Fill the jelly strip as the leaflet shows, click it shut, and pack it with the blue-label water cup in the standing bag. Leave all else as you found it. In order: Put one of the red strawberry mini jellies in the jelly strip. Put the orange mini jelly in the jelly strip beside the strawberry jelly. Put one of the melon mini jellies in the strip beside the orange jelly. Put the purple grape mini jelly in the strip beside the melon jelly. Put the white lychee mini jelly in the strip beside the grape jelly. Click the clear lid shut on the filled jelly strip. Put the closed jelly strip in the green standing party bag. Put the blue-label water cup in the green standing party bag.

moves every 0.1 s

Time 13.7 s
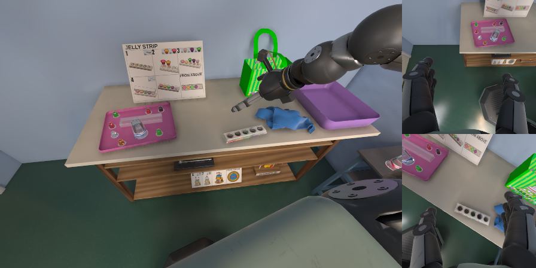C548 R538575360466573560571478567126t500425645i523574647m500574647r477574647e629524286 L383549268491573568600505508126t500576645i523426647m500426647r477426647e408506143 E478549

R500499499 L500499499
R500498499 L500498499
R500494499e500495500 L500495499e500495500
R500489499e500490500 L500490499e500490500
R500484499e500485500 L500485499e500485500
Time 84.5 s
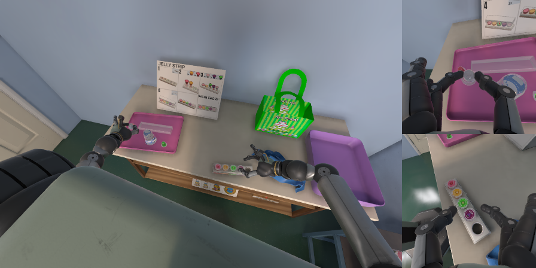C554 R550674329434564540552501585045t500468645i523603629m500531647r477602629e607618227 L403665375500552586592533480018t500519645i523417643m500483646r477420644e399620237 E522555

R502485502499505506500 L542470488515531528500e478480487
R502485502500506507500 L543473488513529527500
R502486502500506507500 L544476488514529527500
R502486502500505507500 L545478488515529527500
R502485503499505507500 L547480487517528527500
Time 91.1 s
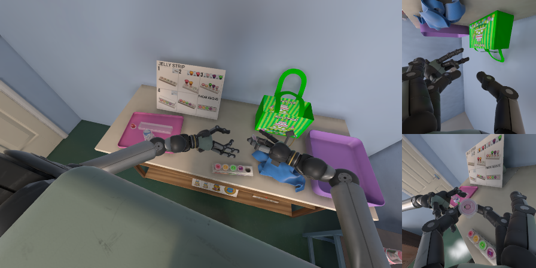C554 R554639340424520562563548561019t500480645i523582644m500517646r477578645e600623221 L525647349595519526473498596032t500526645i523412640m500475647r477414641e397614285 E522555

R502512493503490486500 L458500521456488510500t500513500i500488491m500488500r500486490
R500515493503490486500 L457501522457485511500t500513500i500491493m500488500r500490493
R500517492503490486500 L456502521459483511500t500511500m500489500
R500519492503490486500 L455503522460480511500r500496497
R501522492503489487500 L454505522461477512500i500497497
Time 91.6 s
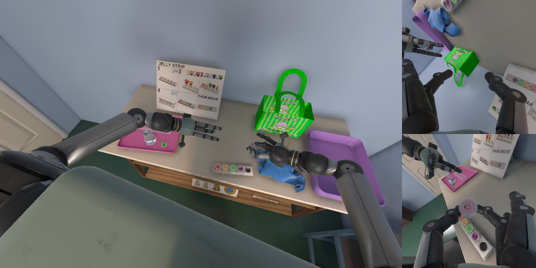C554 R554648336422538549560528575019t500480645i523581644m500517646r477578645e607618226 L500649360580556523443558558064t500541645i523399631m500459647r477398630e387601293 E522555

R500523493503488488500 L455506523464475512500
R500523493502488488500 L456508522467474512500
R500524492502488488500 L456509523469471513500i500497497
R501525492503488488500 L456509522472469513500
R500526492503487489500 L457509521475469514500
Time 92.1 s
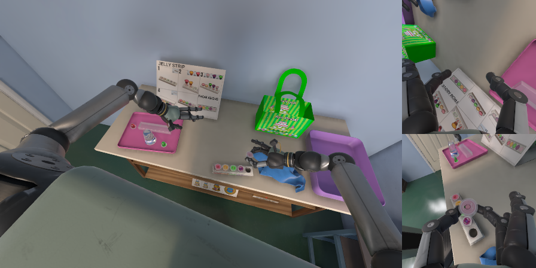C554 R554663332423553534546511588019t500480645i523581644m500517646r477578645e610613234 L474654372554582516420557482067t500543645i523400631m500458647r477397629e389594303 E522555

R500527493503487489500 L457510521477468514500e513481528
R500527493502486489500 L458512521480466514500e510472530
R500525493502487491500 L457512522483465515500e512472529
R500515495501492494500 L457512522485465516500e518476529
R500504497 L458512521487465516500e522477528
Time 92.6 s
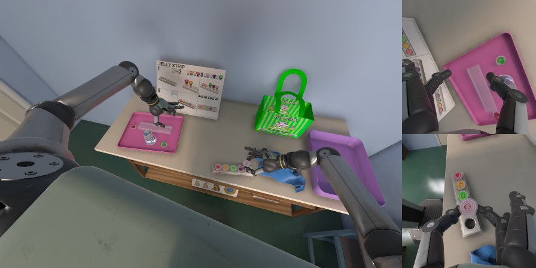C555 R555677329427565520527500596019t500480645i523581644m500517646r477578645e609610243 L449661383523597507444519419067t500543645i523400631m500458647r477397629e395581317 E522555

L458512520490465516500e526480527
L460510520493467516500e530483526
L477506512496480511500e524490517
L493501504
L501500498501499501500
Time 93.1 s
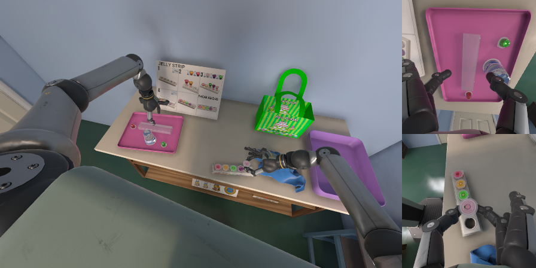C555 R554677329427566520526500596019t500480645i523581644m500517646r477578645e609610243 L432666391500600500484500401067t500543645i523400631m500458647r477397629e405573327 E522555

R500499498
L501499498
hold
hold
hold
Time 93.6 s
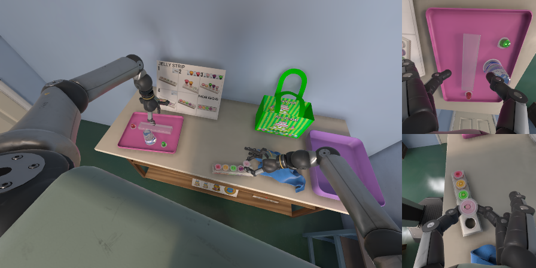C555 R555677329427566520526500596019t500480645i523581644m500517646r477578645e609610243 L432666391500600501484501401067t500543645i523400631m500458647r477397629e404574327 E522555

L501499498
hold
L501499498
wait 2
Lt500502501i500498498m500498500r500501501
Lt500510502i500504503m500491501r500508506
Lt500521503i500515511m500482502r500514511
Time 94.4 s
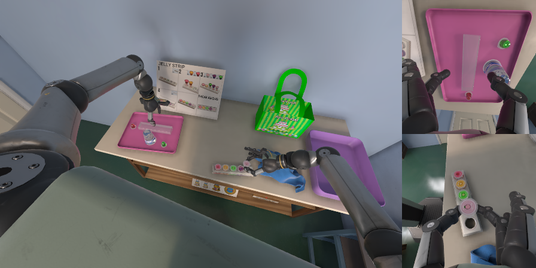C555 R555677329427566520526500596019t500480645i523581644m500517646r477578645e609610243 L433666391500600501484501401078t500548646i523404635m500453648r477402633e404574327 E522555

Lt500525501i500522513m500473500r500520513
Lt500521499i500518509m500481499r500520511
Lt500513498m500487498
Lt500509498m500493499r500509504
Lt500506498i500501499
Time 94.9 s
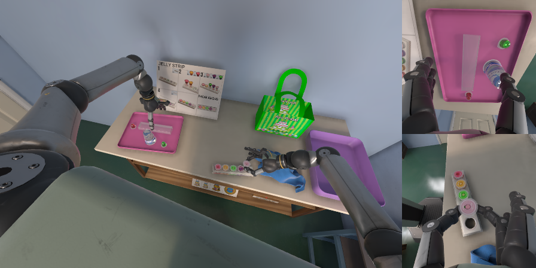C555 R555677329427566520526500596019t500480645i523581644m500517646r477578645e609610243 L433666391500600501484501401126t500574646i523426647m500427647r477424646e404574327 E522555

Lt500503499
R505503497 L499498499t500498499i500504500m500504500r500504500
R513509494501500501500 L498496500499500500500t500494500i500507500m500508500r500507500
R515513493 L498496501t500491499i500509500m500510499r500510499e506494505
R510515495 L500499500t500489499i500510500m500510499r500510499e505495504
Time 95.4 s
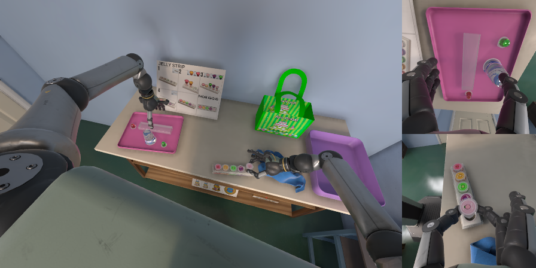C555 R559681327427565520527500596019t500480645i523581644m500517646r477578645e609610243 L432665392500600500484500401114t500568645i523435647m500436647r477435647e405572328 E522555

R505513497 L500503499t500491500i500510500m500510500r500510500e504499502
R501510498 L500506498t500492500i500511500m500510500r500510500
R500506499 L500509499t500494500i500511500m500511500r500511500
R500502499 L500513499t500494500i500511500m500511500r500512500
L500515498t500493499i500511500m500511500r500512500
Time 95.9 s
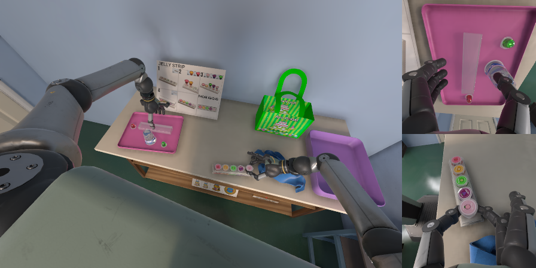C555 R560685327427565520527500596019t500480645i523581644m500517646r477578645e608610244 L432671392500600499484499401088t500557645i523451647m500451647r477451646e406574328 E522555

L500515498t500492499i500511500m500511500r500512500
L501515499t500491500i500510500m500510500r500505500
L501514498t500491500i500505500m500505500r500505500
L500513498t500490500i500504500m500504500r500504500
L500511498t500490500
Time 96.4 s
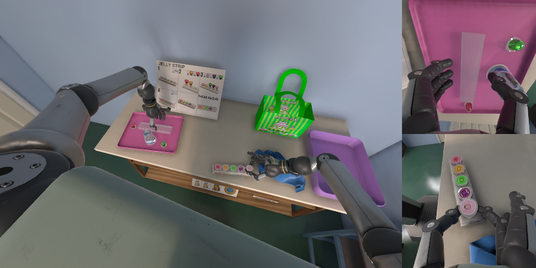C555 R560685327427565520527500596019t500480645i523581644m500517646r477578645e608611244 L431679392500600499484499401065t500545645i523462647m500462647r477461646e409578328 E522555

L501513499t500499500r500501500
L500520499t500496500i500504500m500504500r500505500
L500522498t500498500i500501500m500501500r500501500
L501516498t500498500
L500508499t500494500i500502500m500502500r500502500
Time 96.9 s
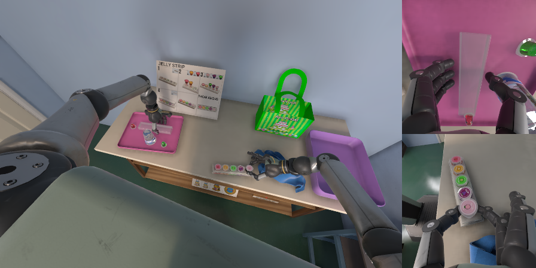C555 R560685327427565520527500596019t500480645i523581644m500517646r477578645e608611244 L432689392500600499484499401059t500541645i523464647m500464647r477464647e415582329 E522555

Lt500497500i500499500m500499500r500499500
L500499498t500498500
hold
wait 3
L500498498
hold
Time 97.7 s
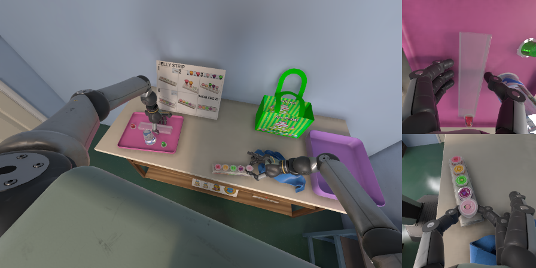C555 R560685327427565520527500596019t500480645i523581644m500517646r477578645e608611244 L431689392500600500484500401057t500539645i523463647m500464647r477463646e415583329 E522555

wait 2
R500500499t500505498i500502499m500492497r500502499 L500499498t500496500i500504500m500504500r500503500
Rt500498499i500510494m500501499r500512494 L500500499t500493500i500507500m500507500r500507500
R500500499t500490500i500516489m500511500r500518489 L500501499t500490500i500510500m500505500r500510500
R500500499t500488500i500514490m500514500r500516490 Lt500495500i500505500m500505500r500505500
Rt500489501i500512491m500513501r500512491 Lt500500499i500500499m500505500r500501500
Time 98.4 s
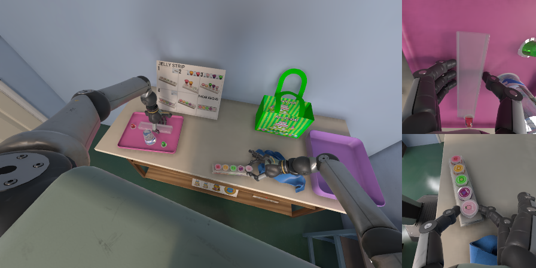C555 R560686327427565520527500596033t500474645i523594636m500525646r477593637e608611244 L431690392500600500484500401047t500534646i523469647m500469647r477469647e416583329 E522555

Ri500508493m500507500r500510492 L500498498t500494498i500503499m500503499r500502499
R500498499t500497500i500506495m500502500 L500495498t500484496i500508498m500506498r500507498
R500496498 L500490498t500475492i500513497m500510497r500512497
R500489498r500501499 L500482498t500473492i500514497m500513497r500513497
R501481498 L500476498t500475492
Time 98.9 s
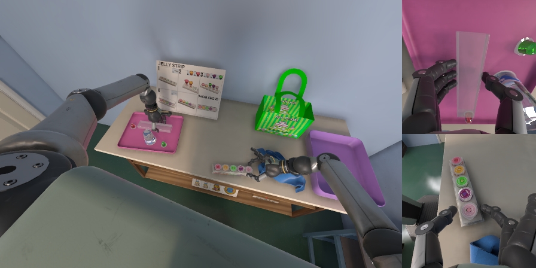C555 R560684327427565520527500596046t500468645i523603629m500531646r477603629e609610243 L431686391500600500484500401044t500532644i523470646m500470646r477470646e413581328 E522555

R501472499e512491496 L500475499
R500469499e516486497 L501477499
R501479499e511489499 L500485498
hold
L500499499
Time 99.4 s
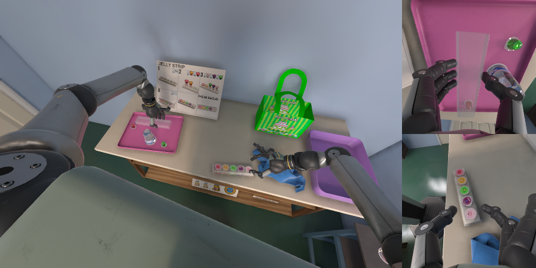C554 R560673327427565520527500596046t500468645i523603629m500531646r477602629e614606241 L431677392500600500484500401044t500532644i523470646m500470646r477470646e408577328 E522555

R500499500
R502497498500502500500 L502499497500502500500t500477493
R514490490498510497500 L513497489501511500500
R528483482496519494500 L524494482501521500500
R534480477496523494500 L530493478500526500500
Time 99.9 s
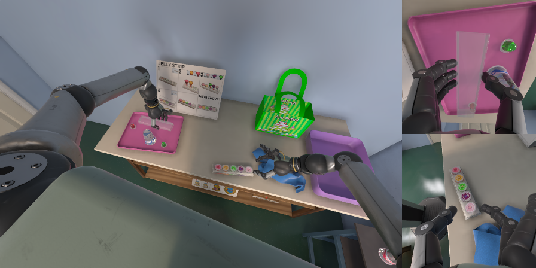C555 R566669323433569528541502591046t500468645i523603629m500531646r477602629e619606230 L437677388500600500468500405044t500532644i523470646m500470646r477470646e407577326 E522555

R535481477497524495500 L531494478500527500500
R534484479498525495500 L531496480500526500500
R533485480498525496500 L530497480500526500500
R532485480499525497500 L530498480500527500500
R532486480500525498500 L529497480500526500500
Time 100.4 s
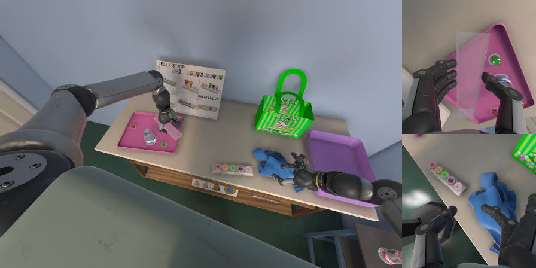C554 R585660314458575551578501563046t500467645i523603629m500531646r477602629e627598203 L454675378500600500426500433044t500532644i523470646m500470646r477470646e407577328 E522555

R533487479501525498500 L529497479500526500500
R533488478503525499500 L529498479500527500500
R532489479504525499500e507466465 L530498480500527499500e513498507
R532489480504525499500e507464472 L529498480500526499500e515493509
R533489480505525500500e505464476 L529499480500526500500e517494509
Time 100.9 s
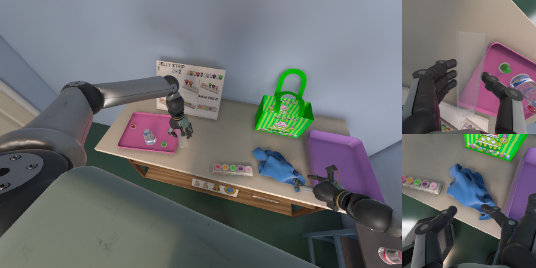C554 R604654303488573567598498520046t500467645i523603629m500531646r477602629e631580183 L470674368500600500402500478044t500532644i523470646m500470646r477470646e413576331 E522555

R532490480507524501500e504465481 L529499480500526500500
R530491480508522501500e506464490 L527499481500524500500
R527491481508521500500e502476491 L525499482500523500500
R518494487505515500500e496494489 L526500481500524500500e520495508
R508497493 L527500480500526500500e523491509
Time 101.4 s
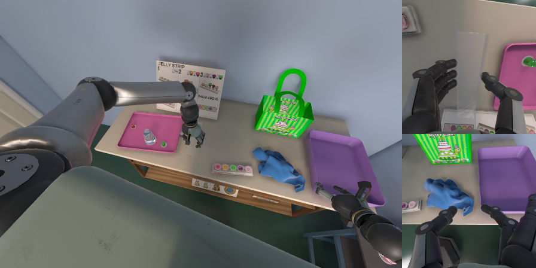C554 R620649295514565575598500482046t500467645i523603629m500531646r477602629e633565176 L486674358500600500403500525044t500532644i523470646m500470646r477470646e423575335 E522555

L528499480500526500500
L529500481500526500500
L529500480500527500500
L528500480500526500500
L528500480500526499500
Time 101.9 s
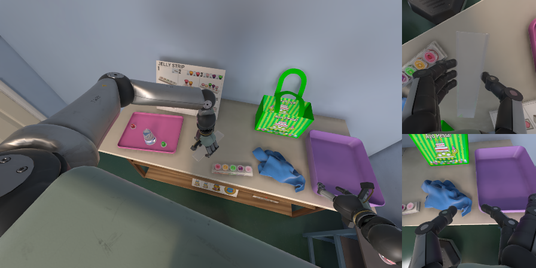C554 R621649295515564575598500481046t500467645i523603629m500531646r477602629e632565175 L503674348500600500428500569044t500532644i523470646m500470646r477470646e436575338 E522555

L528500480500526499500
L528500480501526500500
L528500480501526500500
L528501480500527500500
L528501481500526500500
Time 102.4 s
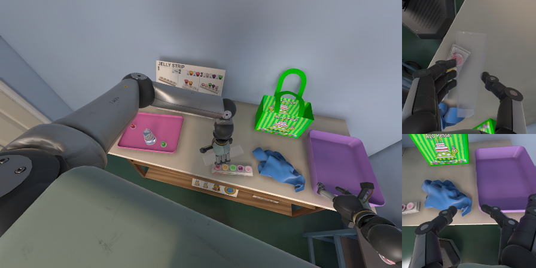C554 R621649295515564575598500481046t500467645i523603629m500531646r477602629e632566175 L519675337500600500471500596044t500532644i523470646m500470646r477470646e452575338 E522555

L528500480500526500500
L528500480500526499500e533495495
L520500486500518499500e524495496
L507499494500507500500e510499498
hold
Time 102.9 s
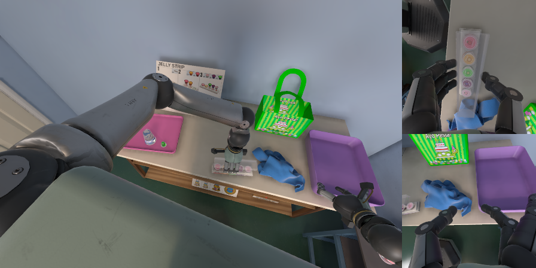C554 R620649295515564575598500481046t500467645i523603629m500531646r477602629e631566176 L531676330500600500508500600044t500532644i523470646m500470646r477470646e465574336 E522555

hold
hold
hold
hold
L498500500
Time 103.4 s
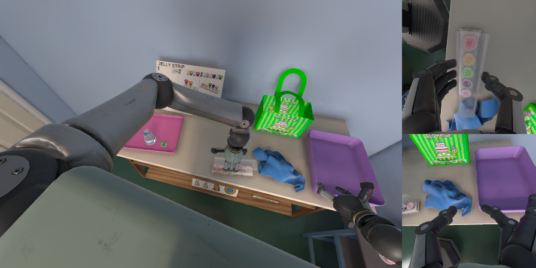C554 R620649295515564575598500481046t500467645i523603629m500531646r477602629e632565176 L531675330500600500507500600044t500532644i523470646m500470646r477470646e465574336 E522555

hold
hold
hold
hold
L498508498
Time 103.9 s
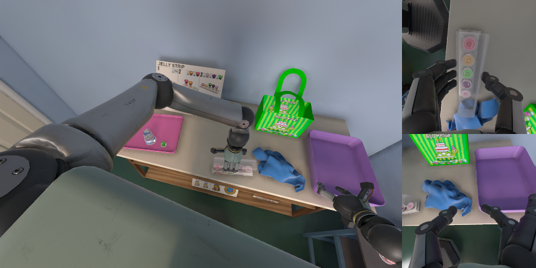C554 R620649295515564575598500481046t500467645i523603629m500531646r477602629e632565176 L531676330500600500507500600044t500532644i523470646m500470646r477470646e465574336 E522555

L497516497
L497517497
L498513499
L499510499
L499507499
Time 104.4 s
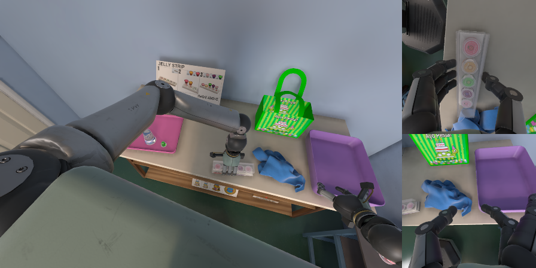C554 R620649295515564575598500481046t500467645i523603629m500531646r477602629e632565175 L530684329500600500507500600044t500532644i523470646m500470646r477470646e465578334 E522555

L499503500
hold
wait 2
L499500499
L499503499
L499505499
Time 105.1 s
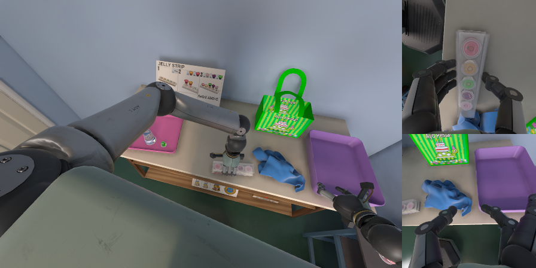C554 R620649295515564575598500481046t500467645i523603629m500531646r477602629e632565176 L530686329500600500507500600044t500532644i523470646m500470646r477470646e466579334 E522555

L499505499500500499500
L499504499
L499504500
L499503500
L499501499
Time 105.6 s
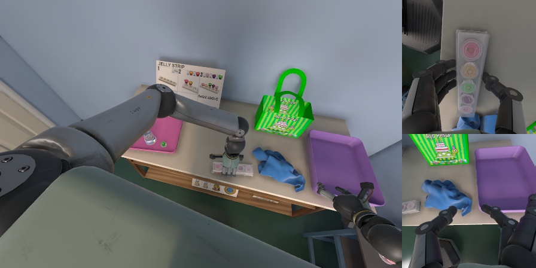C554 R620649295515564575598500481046t500467645i523603629m500531646r477602629e632565176 L530688329500600500507500600044t500532644i523470646m500470646r477470646e466581334 E522555

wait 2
L499502499
L499505500
L499507499
L499508499
L499509500
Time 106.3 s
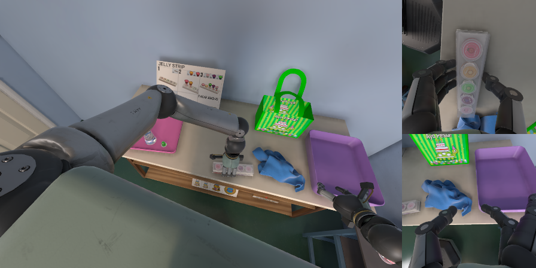C554 R621649295515564575598500481046t500467645i523603629m500531646r477602629e632566176 L531689330500600500507500600044t500532644i523470646m500470646r477470646e466581334 E522555

hold
L499509499
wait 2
L499495500t500476493
L498486500
L495470502501499501500
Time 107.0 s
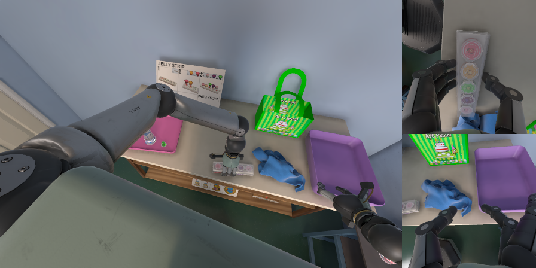C554 R621649295515564575598500481046t500467645i523603629m500531646r477602629e632565176 L530686329500600500507500600044t500532644i523470646m500470646r477470646e465580334 E522555

L487456504503498502500
L473458511505496505500e491464513
L459469518506494507500e493454513
L453476523508493509500e494454510
L453479523508493509500e493458507
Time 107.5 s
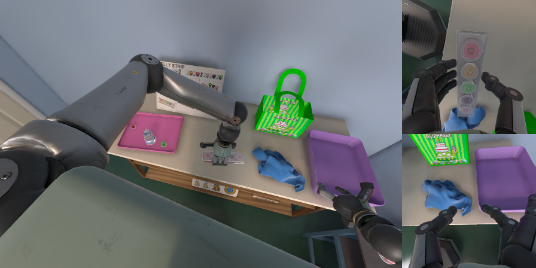C554 R620649295515564575598500481046t500467645i523603629m500531646r477602629e632565176 L514668337490599510499490600044t500532644i523470646m500470646r477470646e460560340 E522555

L453480522508493509500e493466504
L453480522509493508500e489474504
L452481522510493508500e491473501
L452482522510493508500e490477501
L452482523510493508500e486484501
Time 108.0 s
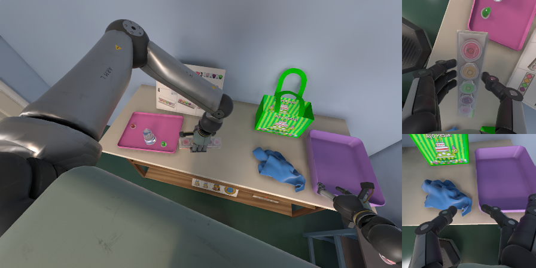C554 R620649295515564575598500481046t500467645i523603629m500531646r477602629e632565176 L488657349472593524489472595044t500532644i523470646m500470646r477470646e453544342 E522555

L452484523510493508500e491482499
L451485523510493508500e494480498
L452484523511494507500e489486499
L452483523512494507500e485491500
L455486521510494506500e488493499
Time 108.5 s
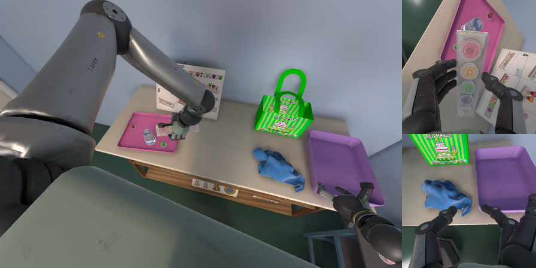C554 R621649295515564575598500481046t500467645i523603629m500531646r477602629e632565176 L461649362456582537483452586044t500532644i523470646m500470646r477470646e445536341 E522555

Re498505498 L471491513506497504500e493497499
hold
L499499499501500501500
hold
L500499499
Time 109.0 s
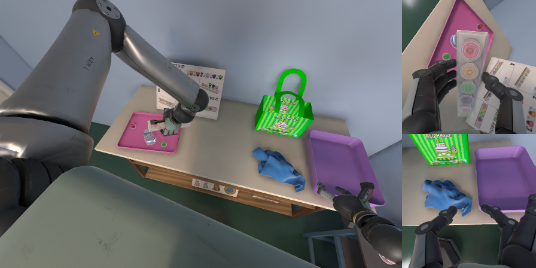C554 R621649295515564575598500481046t500467645i523603629m500531646r477602629e632566175 L454646365451578540482447583044t500532644i523470646m500470646r477470646e444534341 E522555

hold
hold
hold
B501496493
B504486480
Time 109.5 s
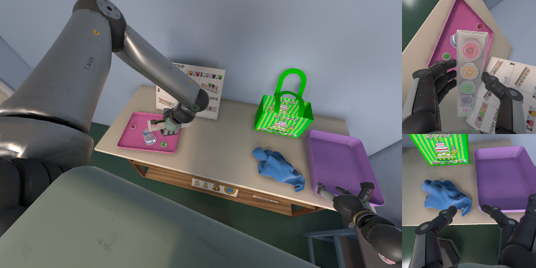C554 R621649295515564575598500481046t500467645i523603629m500531646r477602629e633566175 L454646365451578540482447583044t500532644i523470646m500470646r477470646e445534341 E522555

B507475463
B509465450
B511458439
B512454434
B511454434
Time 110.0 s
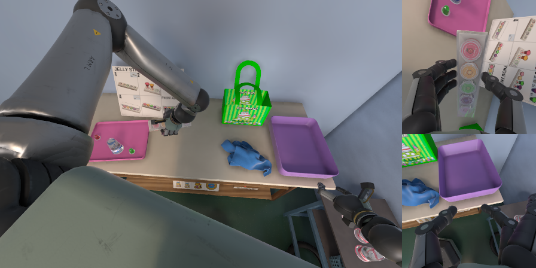C555 R621649294515565575598500481046t500467645i523603629m500531646r477602629e632566175 L454646365451578540483447583044t500532644i523470646m500470646r477470646e444534340 E522555

B510458438
B509464447
B507473459
L496501500500500499500 B504484475
B503493489
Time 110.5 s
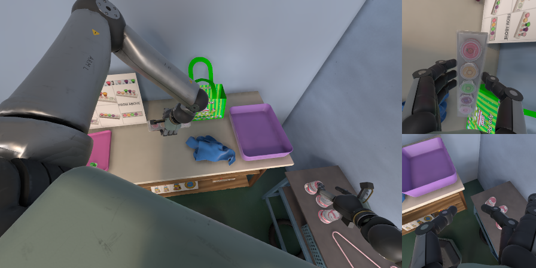C554 R619650295514564575598501481046t500467645i523603629m500531646r477602629e630566176 L453646365451578540482447583044t500532644i523470646m500470646r477470646e441534341 E522555

B506493488
L497500501 B512486474
B519476457
B524468445
L508497498 B527462437
